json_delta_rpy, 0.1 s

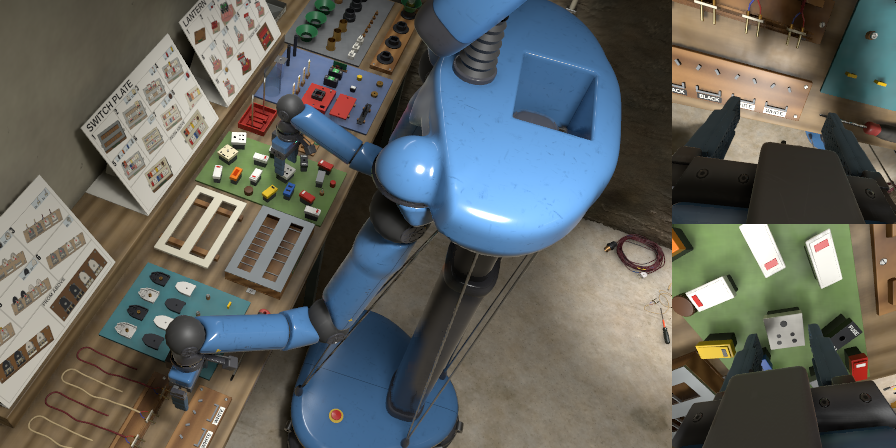R 442 -288 67, 0 0 -100, -28 -96 0, 54. L 405 456 128, 0 0 -100, 0 -100 0, 94. Base. Camera 84 985 1508, 9 -61 -79, -95 -28 11

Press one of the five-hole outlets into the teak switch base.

{"right": {"position": {"x": -0.3, "y": -0.1, "z": -2.0}, "rotation": {"roll": 0.0, "pitch": 0.0, "yaw": -0.5}}}
